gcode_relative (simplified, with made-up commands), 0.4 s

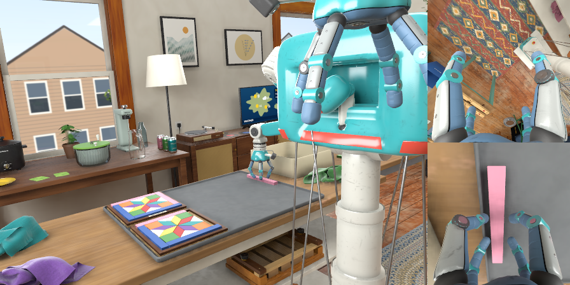R -245 -609 31, 1 0 -100, 68 -73 0, 49, tips 0 -31 123, 31 0 123, 0 31 123, -31 0 123. L 497 292 448, 0 1 -100, -1 -100 -1, 126, tips 0 73 123, 73 0 123, 0 -73 123, -73 0 123. Base. Camera 804 466 479, -58 -79 -18, -80 60 -7

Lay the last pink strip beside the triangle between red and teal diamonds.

T1 G91 G1 X5.6 Y-0.8 Z-3.3 A0.0 B0.0 C0.0 S48.8
